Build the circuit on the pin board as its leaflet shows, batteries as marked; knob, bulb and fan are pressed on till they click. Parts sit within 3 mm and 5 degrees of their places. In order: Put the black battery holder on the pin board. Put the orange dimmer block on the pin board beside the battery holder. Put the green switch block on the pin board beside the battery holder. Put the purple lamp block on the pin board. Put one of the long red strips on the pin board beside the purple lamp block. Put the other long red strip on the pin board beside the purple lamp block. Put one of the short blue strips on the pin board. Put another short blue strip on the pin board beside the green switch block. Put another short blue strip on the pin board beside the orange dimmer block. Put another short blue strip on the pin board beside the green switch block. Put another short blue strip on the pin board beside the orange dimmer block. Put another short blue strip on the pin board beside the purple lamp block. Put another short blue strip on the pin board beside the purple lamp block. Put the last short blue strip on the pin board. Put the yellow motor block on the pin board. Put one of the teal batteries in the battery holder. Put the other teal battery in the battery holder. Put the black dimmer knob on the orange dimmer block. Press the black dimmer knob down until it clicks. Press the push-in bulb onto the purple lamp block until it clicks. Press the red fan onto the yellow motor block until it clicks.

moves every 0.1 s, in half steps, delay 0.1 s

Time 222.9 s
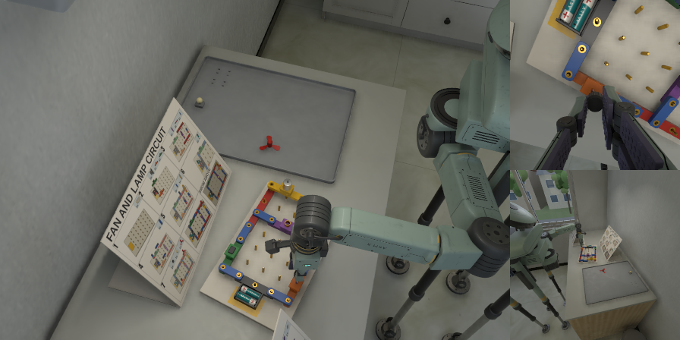C555 R537785375500600500496499600017e626739369

hold
hold
R500510500500500498500
R500518500
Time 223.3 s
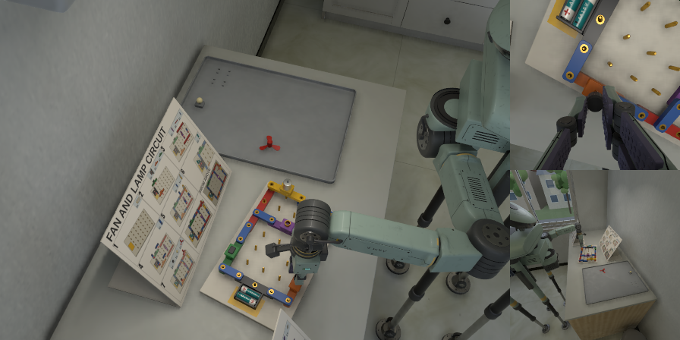C555 R537787374499600500496500600017e626739369

R500516500
R500512502
R500512502
R500514500
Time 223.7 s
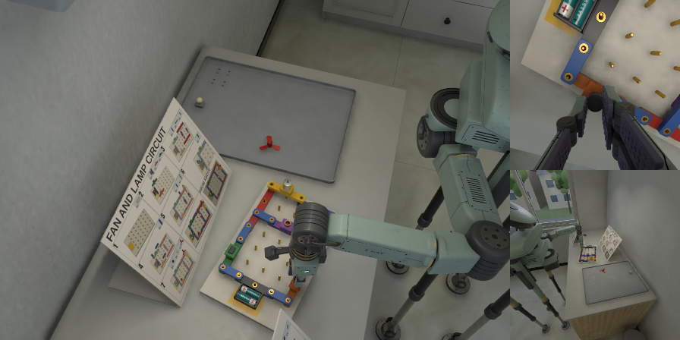C555 R537790374500600500496500600017e626741368

hold
R500504500
hold
hold
